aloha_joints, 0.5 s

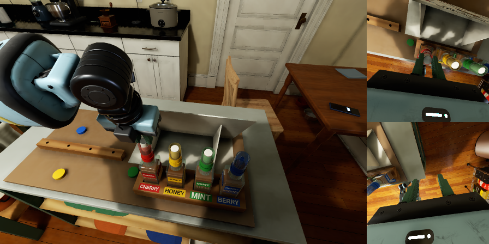R joints 129 84 -84 116 -77 111 -136, 360 -442 321, 0 0 -100, -17 -98 0, 49. L joints 116 34 -83 123 85 -93 80, 419 98 260, 24 -4 -97, -16 -99 0, 21. Torso joints 455. Base. Head -1 45. Camera 165 -1 573, 71 -1 -71, -2 -100 0
[2.025, 0.588, -1.445, 2.146, 1.488, -1.629, 1.390, 0.19, 2.245, 1.463, -1.469, 2.022, -1.349, 1.929, -2.366, 0.44, 0.455, 0.000, 0.000, 0.000, -0.017, 0.786]

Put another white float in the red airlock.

[2.021, 0.588, -1.447, 2.149, 1.483, -1.627, 1.391, 0.30, 2.245, 1.463, -1.469, 2.022, -1.349, 1.929, -2.366, 0.44, 0.455, 0.000, 0.000, 0.000, -0.016, 0.786]
